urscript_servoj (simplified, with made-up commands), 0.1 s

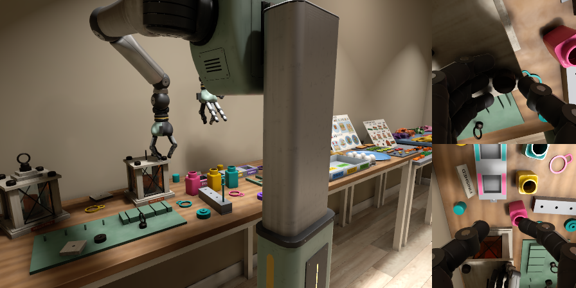R joints 114 39 -119 115 -70 11 -13, 478 -199 323, -1 0 -100, -100 7 1, 29, tips 0 -24 145, 23 102 129, 0 23 146, -23 101 131. L joints 100 7 -128 93 -53 8 -128, 507 33 191, 0 0 -100, -56 -83 0, 29, tips 0 24 145, 23 -18 146, 0 -23 147, -23 -17 146. Torso joints 927. Base. Camera -416 543 426, 74 -65 -18, -66 -75 -2
right: servoj([1.9880, 0.6799, -2.0823, 2.0143, -1.2189, 0.1919, -0.2193])
right: rq_move(196)
right: set_thumb([0.000, -0.024, 0.145])
right: set_index([0.023, 0.102, 0.129])
right: set_middle([0.000, 0.023, 0.146])
right: set_ring([-0.023, 0.101, 0.131])
left: servoj([1.7505, 0.1165, -2.2303, 1.6154, -0.9255, 0.1482, -2.2427])
left: rq_move(196)
left: set_thumb([0.000, 0.024, 0.145])
left: set_index([0.023, -0.018, 0.146])
left: set_middle([0.000, -0.023, 0.147])
left: set_ring([-0.023, -0.017, 0.146])
set_torso([0.927])
set_base([0.000, 0.000, 0.0000])

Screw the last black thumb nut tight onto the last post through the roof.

right: servoj([1.9883, 0.6805, -2.0823, 2.0159, -1.2191, 0.1914, -0.2184])
right: rq_move(195)
right: set_thumb([0.000, -0.025, 0.145])
right: set_index([0.023, 0.102, 0.130])
right: set_middle([0.000, 0.022, 0.146])
right: set_ring([-0.023, 0.104, 0.128])
left: servoj([1.6913, 0.1556, -2.1399, 1.6020, -1.0168, 0.1003, -1.8026])
left: rq_move(193)
left: set_thumb([0.000, 0.025, 0.145])
left: set_index([0.023, -0.022, 0.146])
left: set_ring([-0.023, -0.023, 0.147])
